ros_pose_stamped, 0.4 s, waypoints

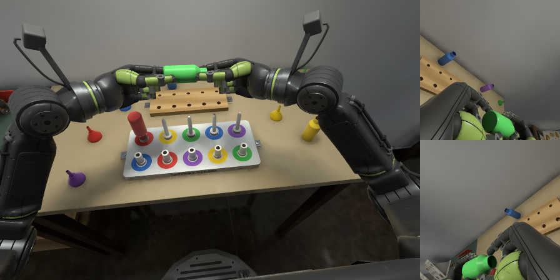R 455 -28 237, -1 100 0, 94 1 -34, 19, tips 15 23 125, 15 69 126, 7 45 63, -10 43 56, -22 42 51. L 452 38 237, 1 -100 -1, -94 -2 34, 16, tips 15 -25 124, 16 -68 125, 7 -44 70, -10 -40 62, -21 -39 55. Base. Camera 96 -7 485, 60 -6 -80, -10 -99 0
right_pose: {position: {x: 0.4551, y: -0.0281, z: 0.2373}, orientation: {x: -0.577, y: -0.406, z: -0.405, w: 0.582}}
right_gripper: {position: 0.0189}
right_thumb: {thumb_x: 0.0146, thumb_y: 0.0230, thumb_z: 0.1246}
right_index: {index_x: 0.0145, index_y: 0.0692, index_z: 0.1257}
right_middle: {middle_x: 0.0066, middle_y: 0.0445, middle_z: 0.0627}
right_ring: {ring_x: -0.0099, ring_y: 0.0435, ring_z: 0.0556}
right_little: {little_x: -0.0219, little_y: 0.0415, little_z: 0.0509}
left_pose: {position: {x: 0.4525, y: 0.0377, z: 0.2373}, orientation: {x: 0.585, y: -0.406, z: 0.408, w: 0.571}}
left_gripper: {position: 0.0160}
left_thumb: {thumb_x: 0.0149, thumb_y: -0.0250, thumb_z: 0.1243}
left_index: {index_x: 0.0155, index_y: -0.0685, index_z: 0.1249}
left_middle: {middle_x: 0.0066, middle_y: -0.0435, middle_z: 0.0698}
left_ring: {ring_x: -0.0095, ring_y: -0.0404, ring_z: 0.0616}
left_little: {little_x: -0.0206, little_y: -0.0392, little_z: 0.0553}
base: {forward: 0.0000, left: 0.0000, turn_left: 0.000}

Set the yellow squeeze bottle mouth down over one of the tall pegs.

right_pose: {position: {x: 0.4535, y: -0.0944, z: 0.2262}, orientation: {x: -0.622, y: -0.453, z: -0.365, w: 0.524}}
right_gripper: {position: 0.0367}
right_thumb: {thumb_x: 0.0146, thumb_y: 0.0117, thumb_z: 0.1245}
right_index: {index_x: 0.0145, index_y: 0.0832, index_z: 0.1257}
right_middle: {middle_x: 0.0066, middle_y: 0.0432, middle_z: 0.0725}
right_ring: {ring_x: -0.0098, ring_y: 0.0410, ring_z: 0.0632}
right_little: {little_x: -0.0209, little_y: 0.0395, little_z: 0.0574}
left_pose: {position: {x: 0.4552, y: 0.0409, z: 0.2320}, orientation: {x: 0.596, y: -0.502, z: 0.364, w: 0.509}}
left_gripper: {position: 0.0013}
left_thumb: {thumb_x: 0.0157, thumb_y: -0.0356, thumb_z: 0.1222}
left_index: {index_x: 0.0168, index_y: -0.0577, index_z: 0.1223}
left_middle: {middle_x: 0.0066, middle_y: -0.0435, middle_z: 0.0657}
left_ring: {ring_x: -0.0095, ring_y: -0.0404, ring_z: 0.0576}
left_little: {little_x: -0.0206, little_y: -0.0396, little_z: 0.0524}
base: {forward: -0.0001, left: 0.0002, turn_left: 0.000}
